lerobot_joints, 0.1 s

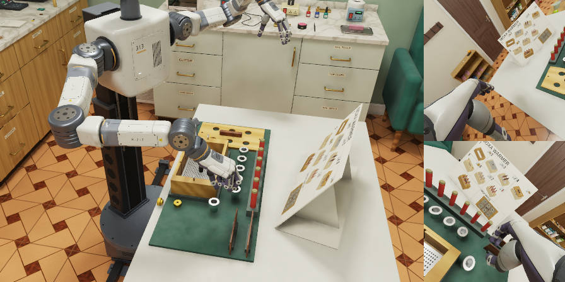R joints 78 51 -79 86 81 -52 3, 659 -233 992, 4 4 -100, 84 54 5, 25, tips 15 28 124, 24 67 125, 6 67 125, -10 40 66, -22 39 59. L joints -2 82 43 122 87 -96 26, 403 425 1193, 0 0 -100, -100 0 0, 96, tips 15 12 123, 21 -106 124, 4 -106 125, -13 -107 122, -28 -104 102. Torso joints 717. Base. Camera 1189 -981 1810, -50 64 -58, 78 62 2
{"right_j1.pos": 78.3, "right_j2.pos": 50.6, "right_j3.pos": -78.8, "right_j4.pos": 86.0, "right_j5.pos": 81.4, "right_j6.pos": -51.5, "right_j7.pos": 2.5, "right_grip.pos": 26, "right_thumb_x.pos": 14.9, "right_thumb_y.pos": 27.5, "right_thumb_z.pos": 124.3, "right_index_x.pos": 23.5, "right_index_y.pos": 67.2, "right_index_z.pos": 125.1, "right_middle_x.pos": 6.1, "right_middle_y.pos": 66.8, "right_middle_z.pos": 124.8, "right_ring_x.pos": -9.5, "right_ring_y.pos": 39.9, "right_ring_z.pos": 65.7, "right_little_x.pos": -21.5, "right_little_y.pos": 38.8, "right_little_z.pos": 59.2, "left_j1.pos": -2.5, "left_j2.pos": 82.4, "left_j3.pos": 43.1, "left_j4.pos": 121.7, "left_j5.pos": 86.8, "left_j6.pos": -96.0, "left_j7.pos": 26.5, "left_grip.pos": 100, "left_thumb_x.pos": 15.0, "left_thumb_y.pos": 12.0, "left_thumb_z.pos": 123.1, "left_index_x.pos": 21.1, "left_index_y.pos": -105.6, "left_index_z.pos": 124.2, "left_middle_x.pos": 4.0, "left_middle_y.pos": -106.2, "left_middle_z.pos": 125.3, "left_ring_x.pos": -12.6, "left_ring_y.pos": -106.9, "left_ring_z.pos": 121.5, "left_little_x.pos": -28.2, "left_little_y.pos": -104.4, "left_little_z.pos": 102.2, "t1.pos": 717.1, "forward.pos": 0.0, "left.pos": 0.0, "turn_left.pos": 0.0}

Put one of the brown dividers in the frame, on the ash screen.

{"right_j1.pos": 78.0, "right_j2.pos": 48.1, "right_j3.pos": -77.9, "right_j4.pos": 78.9, "right_j5.pos": 82.4, "right_j6.pos": -51.0, "right_j7.pos": -1.1, "right_grip.pos": 16, "right_thumb_x.pos": 15.9, "right_thumb_y.pos": 35.5, "right_thumb_z.pos": 122.3, "right_index_x.pos": 23.6, "right_index_y.pos": 62.2, "right_index_z.pos": 124.1, "right_middle_x.pos": 6.1, "right_middle_y.pos": 62.8, "right_middle_z.pos": 123.8, "right_ring_x.pos": -9.5, "right_ring_y.pos": 40.9, "right_ring_z.pos": 63.7, "right_little_x.pos": -20.5, "right_little_y.pos": 39.8, "right_little_z.pos": 57.2, "left_j1.pos": -2.5, "left_j2.pos": 82.4, "left_j3.pos": 43.1, "left_j4.pos": 121.7, "left_j5.pos": 86.8, "left_j6.pos": -96.0, "left_j7.pos": 26.4, "left_grip.pos": 100, "left_thumb_x.pos": 15.0, "left_thumb_y.pos": 12.0, "left_thumb_z.pos": 123.1, "left_index_x.pos": 21.1, "left_index_y.pos": -105.6, "left_index_z.pos": 124.2, "left_middle_x.pos": 4.0, "left_middle_y.pos": -106.2, "left_middle_z.pos": 125.3, "left_ring_x.pos": -12.6, "left_ring_y.pos": -106.9, "left_ring_z.pos": 121.5, "left_little_x.pos": -28.2, "left_little_y.pos": -104.4, "left_little_z.pos": 102.2, "t1.pos": 717.1, "forward.pos": 0.0, "left.pos": 0.0, "turn_left.pos": 0.0}
